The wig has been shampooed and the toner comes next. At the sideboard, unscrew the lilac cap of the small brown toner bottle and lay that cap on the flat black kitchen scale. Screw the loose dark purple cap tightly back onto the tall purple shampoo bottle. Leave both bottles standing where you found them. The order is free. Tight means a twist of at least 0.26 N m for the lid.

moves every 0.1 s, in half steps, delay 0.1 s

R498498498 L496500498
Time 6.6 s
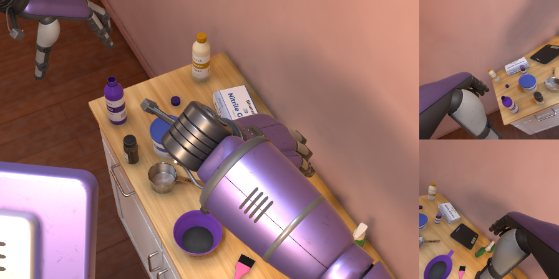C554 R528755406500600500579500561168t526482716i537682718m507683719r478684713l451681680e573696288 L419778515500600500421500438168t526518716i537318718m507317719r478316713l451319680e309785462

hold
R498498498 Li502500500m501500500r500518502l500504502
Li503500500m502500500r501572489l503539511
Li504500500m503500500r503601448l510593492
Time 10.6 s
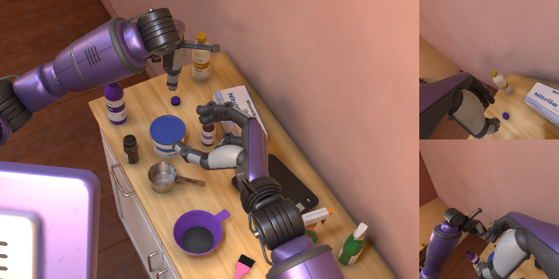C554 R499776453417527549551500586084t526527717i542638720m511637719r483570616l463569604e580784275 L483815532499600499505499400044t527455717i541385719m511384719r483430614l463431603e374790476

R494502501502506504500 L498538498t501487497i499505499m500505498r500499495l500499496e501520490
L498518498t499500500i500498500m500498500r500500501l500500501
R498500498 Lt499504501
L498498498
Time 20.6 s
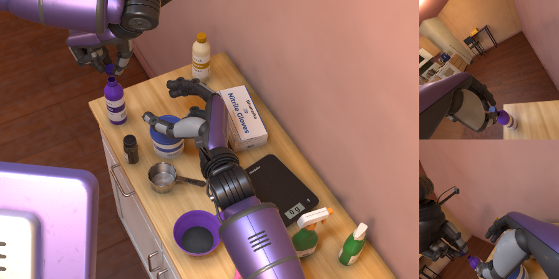C554 R479791486418525552554500584085t526527717i541637720m511637719r483570616l463569604e558787304 L442789517500600500585500447018t527441717i542395719m511397718r482425598l461427589e352701479

L495526494
L496532496
L498526498
L498512496
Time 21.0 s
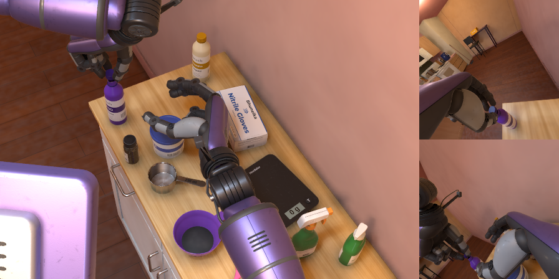C554 R479791486418525552554500584085t526527717i541637720m511637719r483570616l463569604e558787304 L441795517500600500585500447018t527441717i542395719m511397718r482425598l461427589e352704480

hold
hold
hold
hold
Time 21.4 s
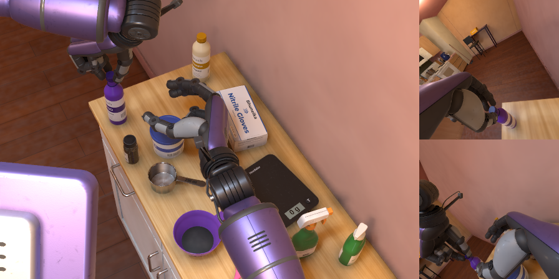C554 R479791486418525552554500584085t526527717i541637720m511637719r483570616l463569604e558787304 L441795516500600500585500447018t527441717i542395719m511397718r482425598l461427589e352704480

hold
L498496498
L498494498
hold
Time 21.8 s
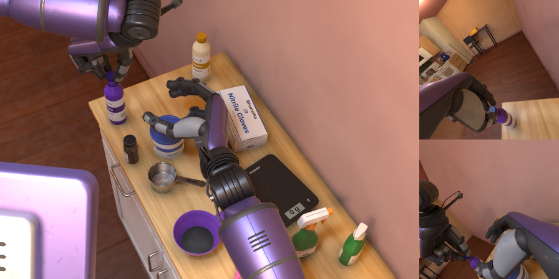C554 R479791486418525552554500584085t526527717i541637720m511637719r483570616l463569604e558787304 L441795516500600500585500447018t527441717i542395719m511397718r482425598l461427589e352704480

hold
hold
L498500498
L498504498
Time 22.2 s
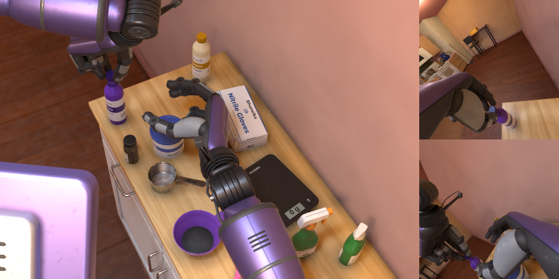C554 R479791486418525552554500584085t526527717i541637720m511637719r483570616l463569604e558787304 L441795516500600500585500447018t527441717i542395719m511397718r482425598l461427589e352704480

L498508498
L498508498
L498508498
L498506498
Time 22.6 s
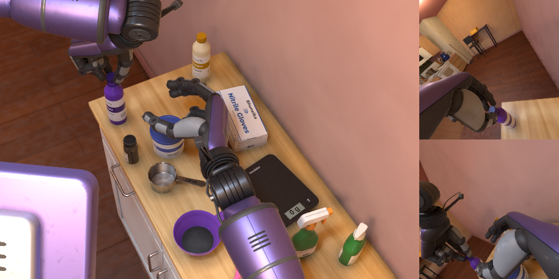C554 R479791486418525552554500584085t526527717i541637720m511637719r483570616l463569604e558787304 L441797517500600500585500447018t527441717i542395719m511397718r482425598l461427589e352705481

L498508498
L498508498
L498508498
L498506498e534496503
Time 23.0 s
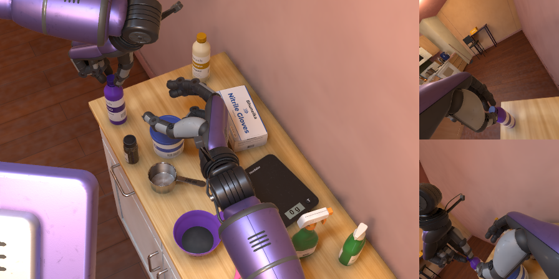C554 R479791486418525552554500584085t526527717i541637720m511637719r483570616l463569604e558787304 L441799517500600500585500447018t527441717i542396719m511398718r482425598l461427589e352706481

L498508498
R498498496 L498498498
hold
R496498496500500500500
